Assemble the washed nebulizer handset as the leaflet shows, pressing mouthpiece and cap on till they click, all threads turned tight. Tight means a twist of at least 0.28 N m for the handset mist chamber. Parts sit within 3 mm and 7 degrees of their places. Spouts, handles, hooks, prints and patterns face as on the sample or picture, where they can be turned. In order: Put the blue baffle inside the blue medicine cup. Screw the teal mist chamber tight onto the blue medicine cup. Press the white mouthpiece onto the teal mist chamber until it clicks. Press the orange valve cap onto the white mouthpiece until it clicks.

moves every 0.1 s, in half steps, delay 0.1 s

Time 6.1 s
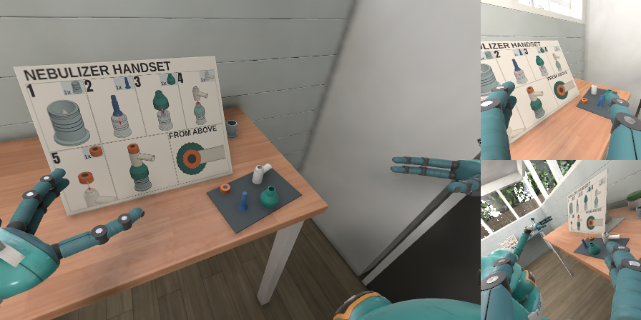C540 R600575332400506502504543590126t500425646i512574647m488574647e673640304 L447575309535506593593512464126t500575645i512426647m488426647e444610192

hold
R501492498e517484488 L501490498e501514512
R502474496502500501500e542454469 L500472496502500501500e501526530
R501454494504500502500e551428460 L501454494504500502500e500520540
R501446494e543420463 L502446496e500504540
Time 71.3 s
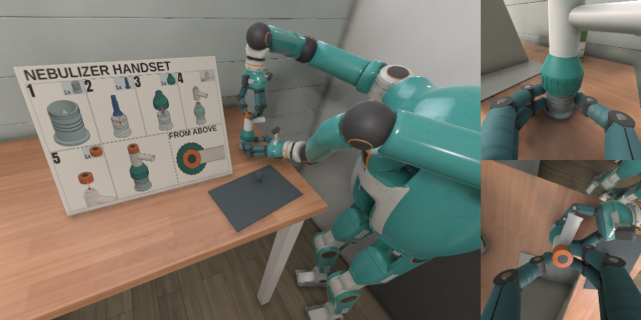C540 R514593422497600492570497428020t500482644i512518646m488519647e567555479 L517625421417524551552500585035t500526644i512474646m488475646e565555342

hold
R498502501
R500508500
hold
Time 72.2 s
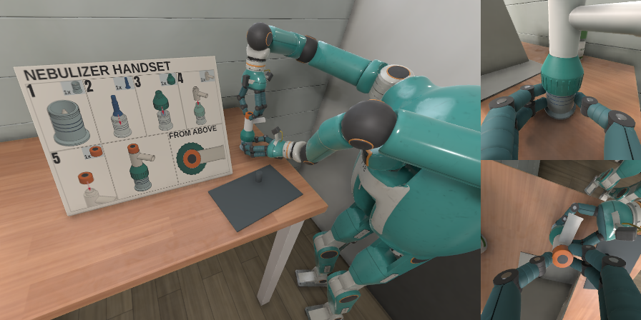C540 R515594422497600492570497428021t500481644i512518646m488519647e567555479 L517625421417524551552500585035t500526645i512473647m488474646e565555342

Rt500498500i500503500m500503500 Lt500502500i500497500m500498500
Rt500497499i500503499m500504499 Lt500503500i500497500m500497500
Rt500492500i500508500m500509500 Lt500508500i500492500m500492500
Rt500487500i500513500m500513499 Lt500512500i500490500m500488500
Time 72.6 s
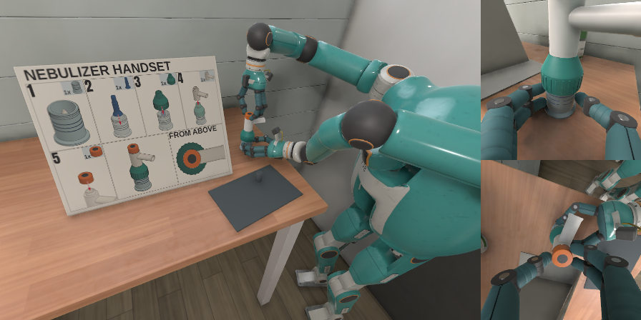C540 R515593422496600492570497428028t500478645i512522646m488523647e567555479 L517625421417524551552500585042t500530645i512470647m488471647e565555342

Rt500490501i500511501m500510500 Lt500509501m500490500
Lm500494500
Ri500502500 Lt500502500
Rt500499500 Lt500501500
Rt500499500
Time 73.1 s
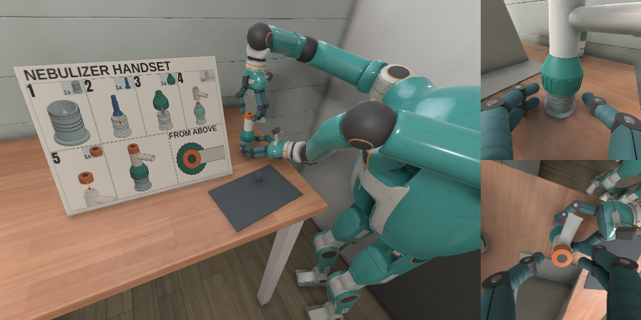C540 R515594422496600493570497428050t500466645i512533647m488533647e567555479 L517625421417524551552500585063t500540646i512461647m488461647e565555342

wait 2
R498492501 L507498496
R498476501 L518494489
R500460500 L530486481
R502452499e497472490 L541480474
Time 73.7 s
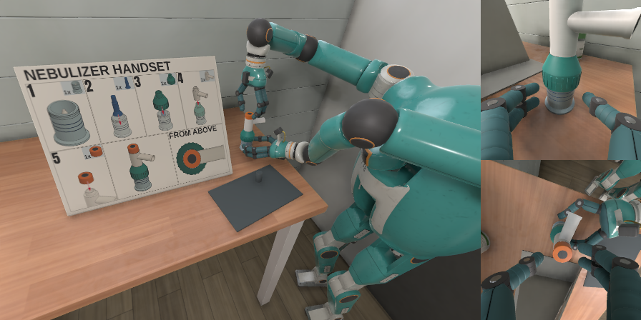C540 R514590422496600492570497428050t500466645i512533647m488533647e567554478 L520625419417524551553500585063t500541646i512461647m488461647e565554342

R499452498 L548476470
R498460501 L549472468
R500474500 L543474474
L530482481
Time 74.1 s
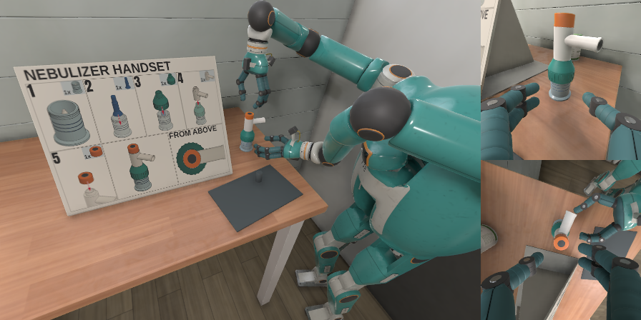C540 R514581422496600492570497428050t500466645i512533647m488533647e566549477 L530619413418524551553500585063t500541646i512461647m488461647e565547339

L518490489
R498502501 L507496496
hold
L500500500
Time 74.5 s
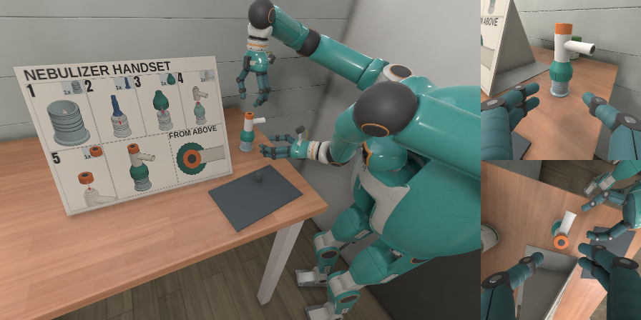C540 R514580422497600492570497428050t500466645i512533647m488533647e566548476 L534617411417524551552500585063t500541646i512461647m488461647e565544338

hold
hold
hold
hold
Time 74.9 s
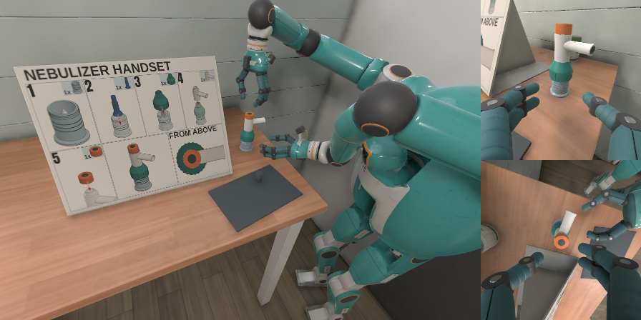C540 R514580422496600492570497428050t500466645i512533647m488533647e566548476 L534617411417524551553500585063t500541646i512461647m488461647e565544338

hold
hold
hold
hold
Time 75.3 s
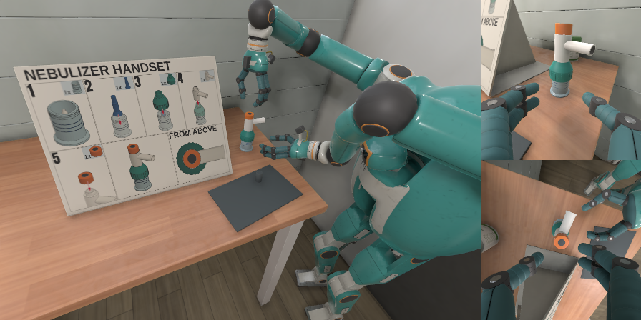C540 R514580422496600492570497428050t500466645i512533647m488533647e566548476 L534617411417524551552500585063t500541646i512461647m488461647e565544338

done
